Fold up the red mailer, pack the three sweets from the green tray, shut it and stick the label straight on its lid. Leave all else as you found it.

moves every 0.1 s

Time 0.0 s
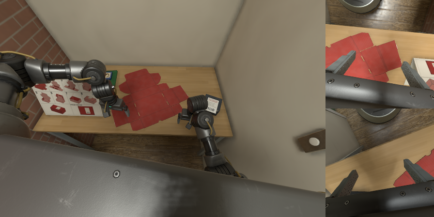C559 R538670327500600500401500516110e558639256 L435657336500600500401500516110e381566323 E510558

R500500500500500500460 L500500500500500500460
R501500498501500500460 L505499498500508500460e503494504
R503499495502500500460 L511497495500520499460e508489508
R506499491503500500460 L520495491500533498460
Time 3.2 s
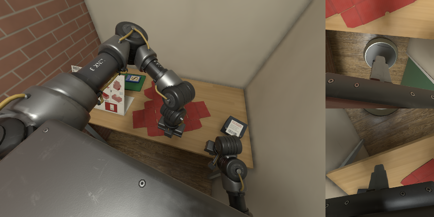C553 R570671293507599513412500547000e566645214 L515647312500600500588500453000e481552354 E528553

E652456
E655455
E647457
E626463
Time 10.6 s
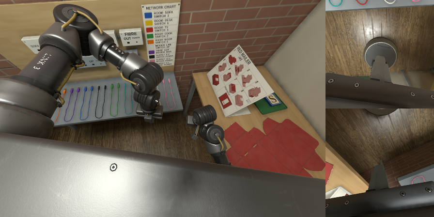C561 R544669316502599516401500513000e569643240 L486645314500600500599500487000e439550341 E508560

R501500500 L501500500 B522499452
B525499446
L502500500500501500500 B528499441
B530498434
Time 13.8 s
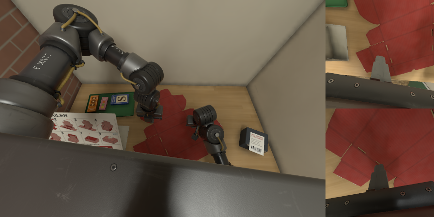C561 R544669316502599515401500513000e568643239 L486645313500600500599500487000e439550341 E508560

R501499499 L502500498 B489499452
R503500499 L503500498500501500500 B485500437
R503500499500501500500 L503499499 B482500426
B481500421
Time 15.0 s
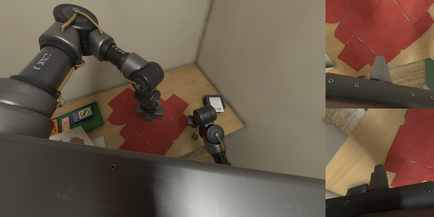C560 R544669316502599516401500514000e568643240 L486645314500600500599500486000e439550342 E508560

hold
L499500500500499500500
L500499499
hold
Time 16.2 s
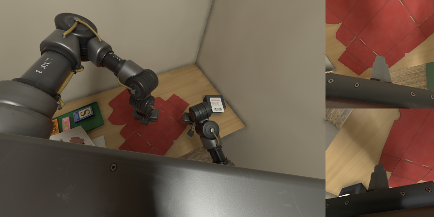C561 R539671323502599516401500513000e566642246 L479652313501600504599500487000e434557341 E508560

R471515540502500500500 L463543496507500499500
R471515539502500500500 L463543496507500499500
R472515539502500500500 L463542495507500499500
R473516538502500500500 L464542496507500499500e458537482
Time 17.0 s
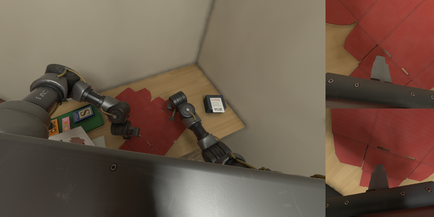C561 R521687349503598520401501513000e557634270 L454686309502598520599500487000e404589326 E508560

R500519499 L501520501
hold
hold
L500500499
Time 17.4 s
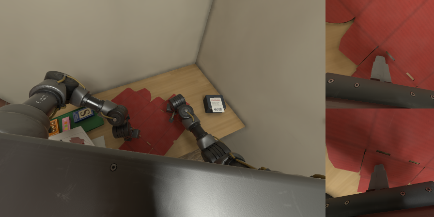C561 R520692349503598520401500513000e556635269 L454692310503598521599500487000e402592324 E508560

hold
hold
L501499500
L502499500
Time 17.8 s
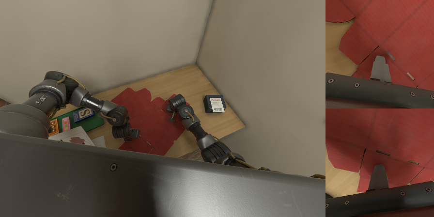C561 R520692349503598520401500513000e556635269 L454692310503598521599500487000e402592323 E508560

hold
hold
L500500499
hold
hold
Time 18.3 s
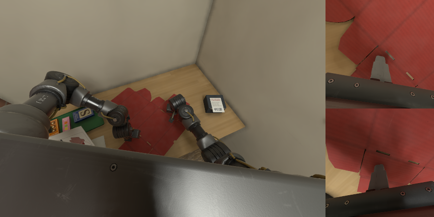C561 R520692349503598520401500513000e556635269 L454692310503598521599500487000e402592324 E508560

R500501501 L500501500
R500503502 L500503500
R499505502 L500505500
R499506501 L500506500
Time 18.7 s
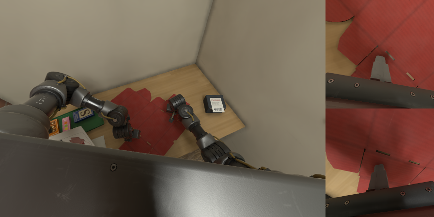C561 R520693349503598520401500513000e556634270 L454693310503598521599500487000e402593323 E508560

R500505500 L500505500
R501504500 L500505500
R501505499 L500504500
R500505500 L500505500
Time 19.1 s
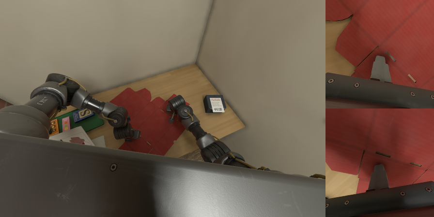C561 R520695349503598520401500513000e556634270 L454695310503598521599500487000e402594322 E508560

R499505500 L500505500
R500504500 L500505500
R500500500 L500500500
hold
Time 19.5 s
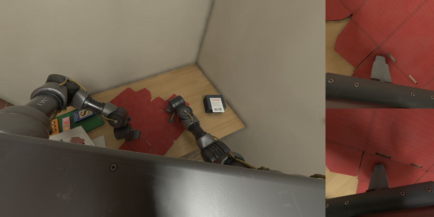C560 R520696350503598521401500513000e555634271 L454696310503598521599500487000e402595323 E508560

hold
hold
hold
hold
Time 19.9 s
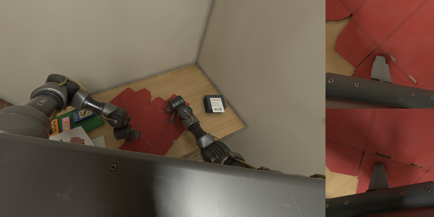C561 R520696349503598520401500513000e555634270 L454696310503598521599500487000e402594322 E508560

R500502500 L500502500
R501503499 L500503501
R504503496 L499504506
R508503492 L498504513
R512504488 L496504522
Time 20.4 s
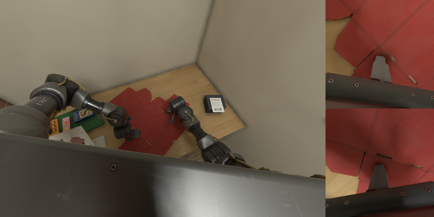C560 R521696349502598521401500513000e556635269 L454696312503598520599500487000e401594323 E508560

R515504486 L496504528
R516504483 L497504533
R516504479 L499504537
R515504476 L501504541
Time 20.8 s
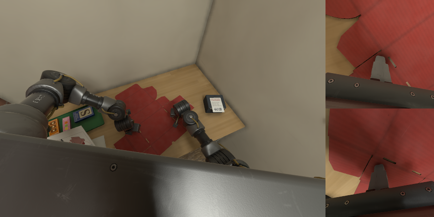C560 R526696343502598521401499513000e561638263 L453696322503598520599500487000e400590324 E508560

R514504475 L504504543
R511504474 L506504543e514493509
R508504474 L508504540
R505504475 L510504540
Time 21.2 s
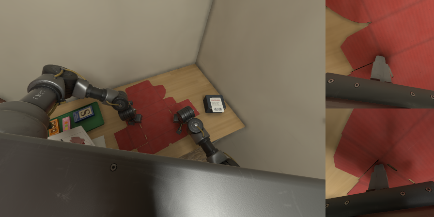C560 R531696333502598521401500513000e566641253 L454696337503598520599500487000e404587328 E508560

R503504475 L513504538501500500500
R500504478 L514504534
R499504481 L515504530
R498504485 L513504524
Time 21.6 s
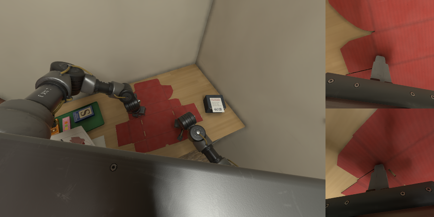C560 R531696325503598521401500513000e571642247 L459696349502598520599500487000e411586330 E508560

R498504486 L511504518
R498504491 L506504511
L503504506
hold
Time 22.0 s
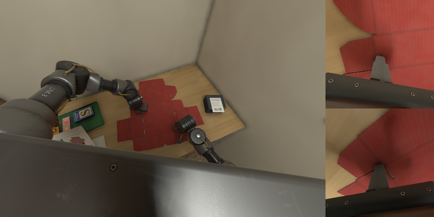C560 R531696321503598521401500513000e572642245 L462696355502598520599500487000e414586331 E508560

hold
R497504494 L505504508
R493503487 L509504514
R488504480 L516504522
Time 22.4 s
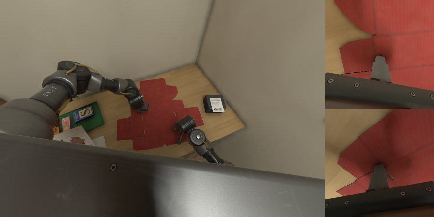C560 R530696320503598521401500513000e573643244 L463696356502598521599500487000e416586332 E508560

R485504478 L520504525
R481504476 L524504528
R480504478 L525504526
R480504482 L523504521
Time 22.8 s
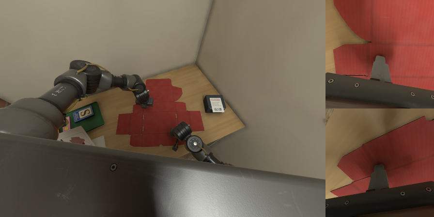C560 R524696311503598521401500513000e576642243 L471696366502598520599500487000e427587333 E508560

R482504486 L519504516
R489504492 L512504509
R494502496 L506502504
R498495499 L501495501
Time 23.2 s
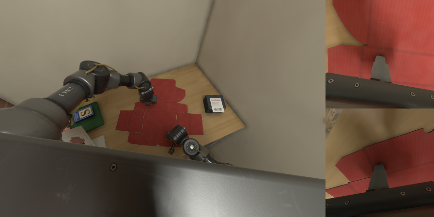C560 R519696307503598521401500513000e576642244 L476696370502598520599500487000e433588333 E508560

R500486501 L498486501500500500500
R508479508 L487478501498500500500
R516476515499500500500 L474474500496501501500e476476508
R525472524498500500500 L461470500493501502500
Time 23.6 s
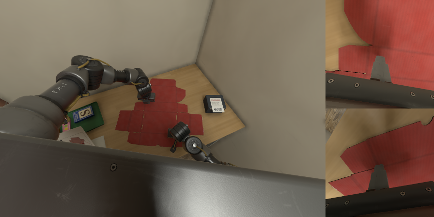C561 R522689309503598520401500513000e575642243 L472689370502598518599500487000e427582335 E508560

R530468529497500501500 L454466501492501502500
R534466532497500501500 L449463502490500501500
R533467530497501500500 L450464500490500501500
R529470527497501499500 L457468500491499501500
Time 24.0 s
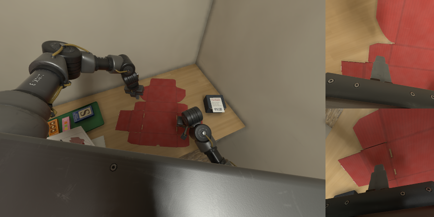C561 R534676321501599516401499513000e569642246 L454674370501600507599500486000e413570336 E508560

R523477521 L466475500493499501500
R513487513499500500500 L481485500
hold
R501499501
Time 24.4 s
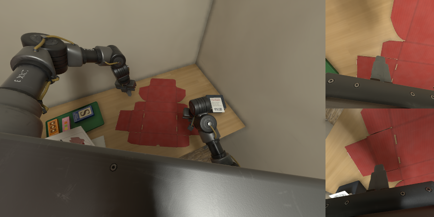C561 R540670326501599514401500513000e567641251 L444668370500600501599500487000e407564335 E508560

hold
hold
hold
hold
L499501501
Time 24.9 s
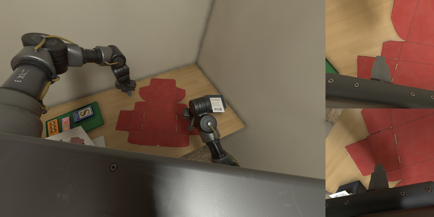C561 R540670326502599514401500513000e567641251 L444668370500600500599500487000e407565335 E508560

hold
hold
hold
B500500505
B500500517
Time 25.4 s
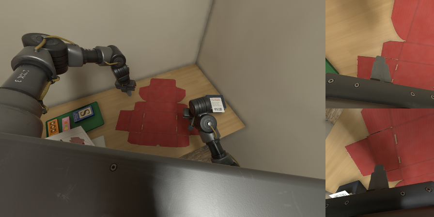C561 R540670327502599514401500513000e567641251 L444668370500600500599500487000e407565335 E508560

B500500530
R498500500 L498500499 B500500532
B500500521
R500500499 L501500500
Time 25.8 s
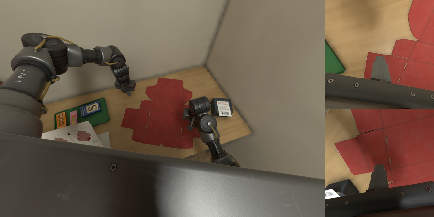C561 R541670327502599514401500513000e568641251 L444668370500600500599500487000e408565335 E508560

hold
hold
hold
hold
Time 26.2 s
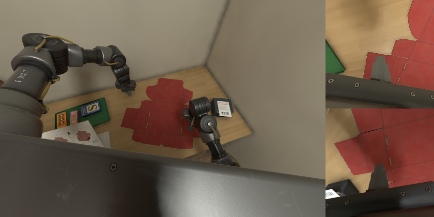C561 R540670326502599514401500513000e567641251 L444668370500600500599500487000e406565335 E508560

hold
hold
hold
hold
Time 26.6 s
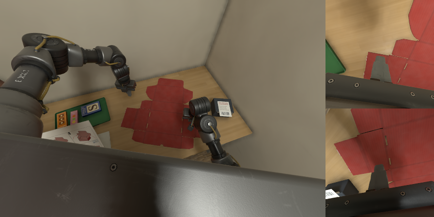C561 R540670326502599514401500513000e567641251 L444668370500600500599500487000e407565335 E508560

R500499502501499500500
R497497508503496499500
R494494519507491497500
R490491530512484494500
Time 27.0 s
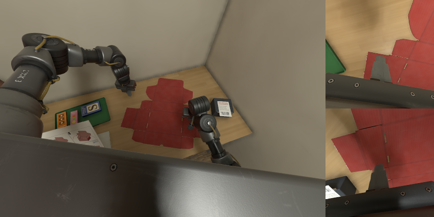C561 R540669330502598518400501508000e568641253 L444668371500600500599500487000e407565335 E508560

R485486541517477492500
R478482549521471491500
R469477554523465490500
R460475553525459488500
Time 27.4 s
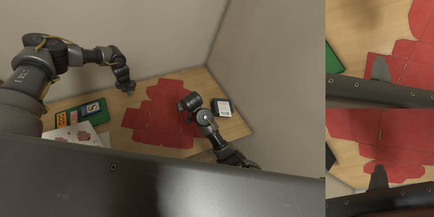C561 R533663345503591540403513479000e573637264 L444668370500600500599500487000e407565335 E508560

R453474548526453485500
R448479539525449484500e524475542
R447486527522445482500e525470544
R451497513518442480500e525465544
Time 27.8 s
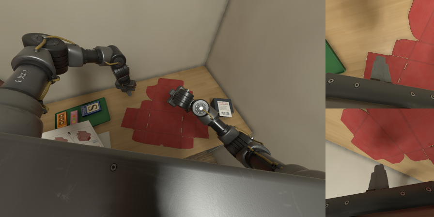C561 R514654363485574566438545436000e582628281 L444668370500600500599500487000e407565335 E508560

R460510500514439477500e525460544
R477524490510439473500e522455544
R499533484505441469500e519451543
R523536483501445467500e515448540
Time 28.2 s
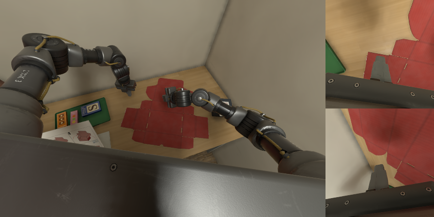C561 R501659362459572555517566427000e590611298 L444668370500600500599500487000e407565335 E508560

R545534486498451468500e513447536
R563528489494457469500e511447532
R576519492491464471500e510448527
R581508495489471474500e508451522
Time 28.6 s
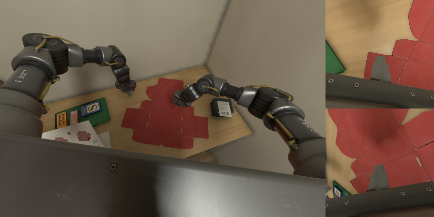C561 R519672357467590528580542458000e595591310 L444668370500600500599500487000e407565335 E508560

R581499497489477477500e507455518
R575492497489482480500e505461514
R564488497490488484500e504468510
R552487498491492488500e503473507
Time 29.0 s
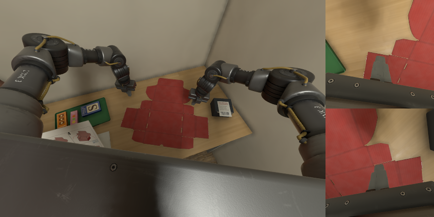C561 R551671356492599506598509482000e598576315 L444668370500600500599500487000e407565335 E508560

R537490498494495491500
R520493499496497495500
R508497499
hold
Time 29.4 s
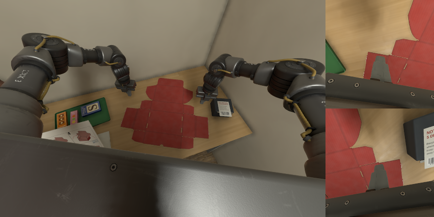C561 R562667356500600500599500487000e598570316 L444668370500600500599500487000e407565335 E508560

hold
hold
R500510500 L504509500
R500521500 L509520500
R500533500 L515532499
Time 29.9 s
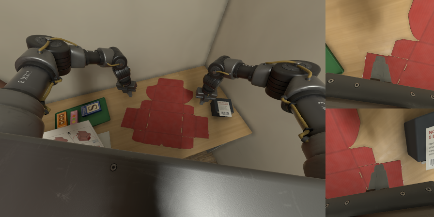C561 R562671356500600500599500487000e597573317 L446671371500600500599500487000e409567336 E508560

R500538501501500500500 L518537500
R499542500 L518541500
R498542500 L516542500
R498536500 L510537499
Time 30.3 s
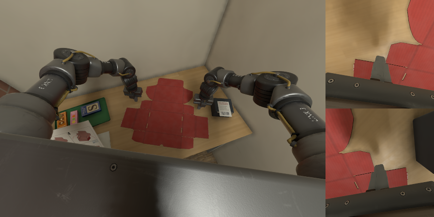C561 R561687356500600500599500487000e590583315 L452687371500600500599500487000e420579335 E508560

R498528500 L505530499
R498515500 L501516500
R499506500
hold
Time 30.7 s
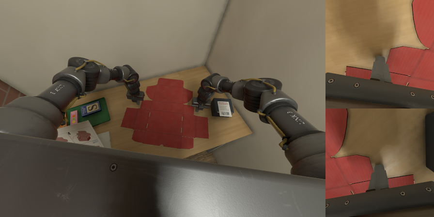C561 R561695356500600500599500487000e586588314 L454695370500600500599500487000e425585333 E508560

hold
hold
hold
R500500500 L500500500
R500502500 L500502500
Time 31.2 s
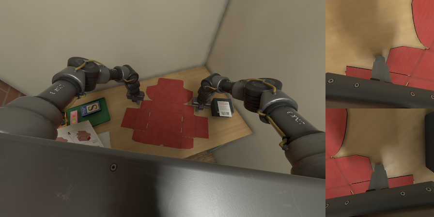C561 R561695356500600500599500487000e586588314 L454695370500600500599500487000e425585334 E508560

R500504500 L500504501
R500505500 L501505500
R500505500 L500505500
R500505500500499500500 L500505500499500500500
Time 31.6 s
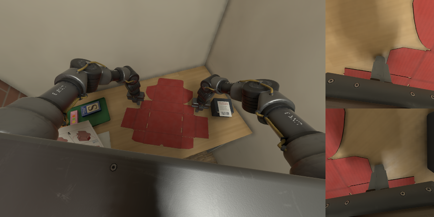C561 R561697356500600500599500487000e585589314 L454696371500600500599500487000e426586333 E508560

R499505500 L500505500
R500500500500500500500 L500500500500500500500
hold
hold
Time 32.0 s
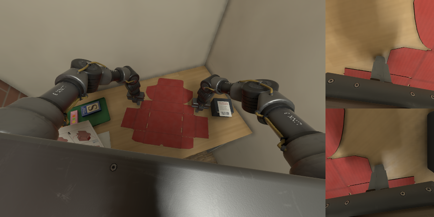C561 R561697356500600500599500487000e584590314 L454696371500600500599500487000e427586333 E508560

hold
hold
hold
R497499501 L502499499
R495499502 L504499499
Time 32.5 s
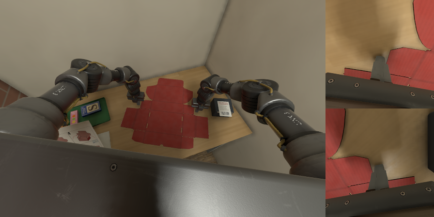C561 R560696356500600500599500487000e584589314 L454696370500600500599500487000e426586333 E508560

R494499502 L505499499
R494500501 L505500499
R494500500 L506500498
R495500500 L506500499
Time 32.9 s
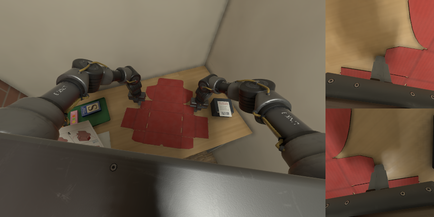C561 R558696357500600500599500487000e582590314 L456696370499600500599501487000e428586333 E508560

L504499499
R497498500
R496495500 L504495500
R496491501 L504491500
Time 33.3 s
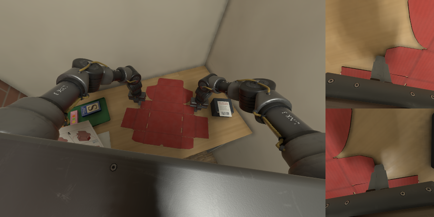C561 R558696357501600500599499487000e582589314 L456696370499600500599501487000e428586333 E508560

R495488501 L505487500
R494485501 L506485499500500498500
R491482501500499505500 L509481499499500494500
R488479501501499509500 L512479498499500491500
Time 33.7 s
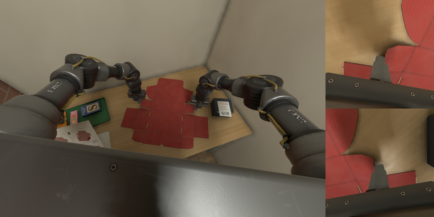C561 R557689357498600500599502487000e585586315 L457689370502600500599498487000e424582335 E508560

R483478502502500512500 L517478498498501488500
R479479502502500513500 L521479497498501487500
R473482503502500515500 L527483497498500485500
R470488504502499516500 L531488496498500484500
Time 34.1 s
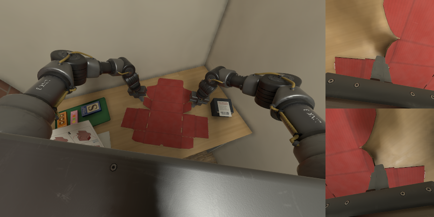C560 R549681359481598503597519487000e594582315 L465681370519598498597481487000e417578335 E508560

R467495505502500516500 L533495496497500483500
R467502505501500516500 L533502495497501484500
R468507505501500514500 L531508496498500486500
R471507504502499512500 L530507497499500489500
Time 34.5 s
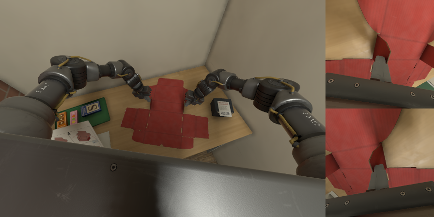C561 R537681359462593505592538488000e595586312 L477681367538592495592462488000e415582332 E508560

R473510503 L526510496499500493500
R476514502501500503500 L524513495
R480517503 L520517497
R485519502 L516519498
